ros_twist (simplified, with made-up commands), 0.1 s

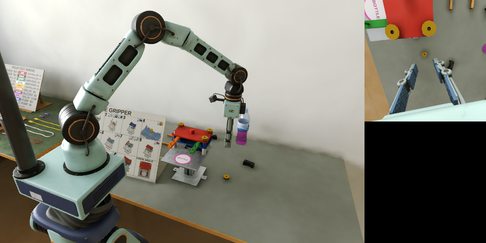R 420 -390 208, 1 1 -100, 98 18 1, 46. Base. Camera -457 -562 743, 81 35 -46, 40 -92 0

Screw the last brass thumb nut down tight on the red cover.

twist: {linear: {x: -0.001, y: -0.011, z: -0.151}, angular: {x: -0.01, y: -0.02, z: 1.66}}
gripper: {position: 0.046}
cmd_vel: {linear: {x: 0.000, y: 0.000}, angular: {z: 0.00}}
